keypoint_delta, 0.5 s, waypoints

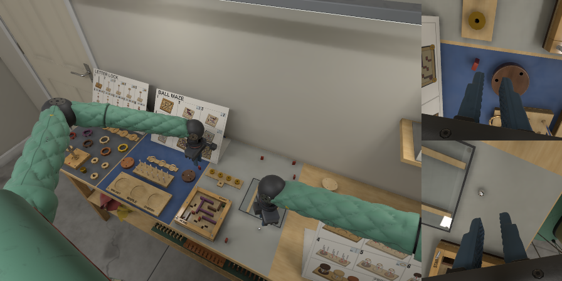R 166 847 390, 0 100 0, 12 0 -99, 21. L -94 888 701, 0 100 -1, -53 0 -85, 20. Base. Camera 989, -3 73 69, 100 4 0

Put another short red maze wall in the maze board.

R500500500500500500500500500 L499511531490501503510501499 B500500500
